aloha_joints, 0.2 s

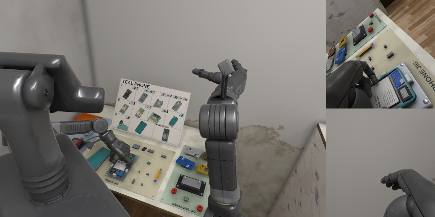R joints 61 -6 -19 124 15 -86 100, 458 31 591, 38 92 0, 92 -38 10, 96, tips 15 -12 123, 21 106 124, 4 106 125, -13 107 122, -28 104 102. L joints -14 66 -4 104 95 -55 -60, 327 361 17, 1 -2 -100, -48 88 -2, 30, tips 16 -16 107, 16 -78 109, 6 -44 66, -10 -42 59, -21 -41 54. Torso joints 358. Base. Camera -33 -291 814, 57 62 -54, 75 -66 5
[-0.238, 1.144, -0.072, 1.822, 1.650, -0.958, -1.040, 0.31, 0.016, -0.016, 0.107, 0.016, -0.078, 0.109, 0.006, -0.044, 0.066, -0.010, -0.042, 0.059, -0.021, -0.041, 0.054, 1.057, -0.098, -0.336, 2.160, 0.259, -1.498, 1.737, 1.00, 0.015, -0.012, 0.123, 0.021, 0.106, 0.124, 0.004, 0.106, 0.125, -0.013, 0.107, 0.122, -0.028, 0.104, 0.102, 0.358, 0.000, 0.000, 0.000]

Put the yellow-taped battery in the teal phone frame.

[-0.244, 1.143, -0.069, 1.821, 1.649, -0.952, -1.037, 0.28, 0.016, -0.017, 0.107, 0.016, -0.077, 0.108, 0.006, -0.044, 0.066, -0.010, -0.041, 0.059, -0.021, -0.041, 0.054, 1.057, -0.098, -0.336, 2.159, 0.259, -1.497, 1.737, 1.00, 0.015, -0.012, 0.123, 0.021, 0.106, 0.124, 0.004, 0.106, 0.125, -0.013, 0.107, 0.122, -0.028, 0.104, 0.102, 0.358, 0.000, 0.000, 0.000]
